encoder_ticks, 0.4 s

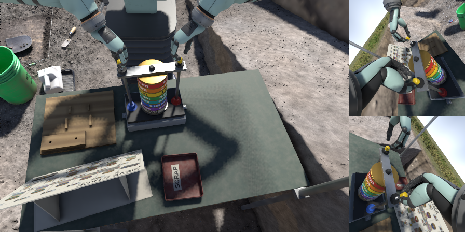R joints 90 58 -68 120 96 -71 59, 440 -39 1073, 0 0 -100, 67 74 0, 8, tips 12 29 104, 18 49 105, 3 50 105. L joints 70 76 -48 127 112 -73 31, 414 152 1078, 0 1 -100, -55 84 1, 20, tips 12 -23 104, 18 -55 106, 3 -55 105. Torso joints 269. Base. Camera 900 89 1587, -46 6 -89, 4 100 4
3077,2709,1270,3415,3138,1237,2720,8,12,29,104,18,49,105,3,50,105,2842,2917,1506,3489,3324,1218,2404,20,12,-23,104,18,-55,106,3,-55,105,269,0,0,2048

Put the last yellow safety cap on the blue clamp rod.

3075,2706,1269,3417,3134,1238,2724,0,14,43,99,17,38,101,3,46,103,2842,2917,1507,3490,3324,1218,2404,20,13,-23,104,18,-55,105,3,-56,105,269,0,0,2048
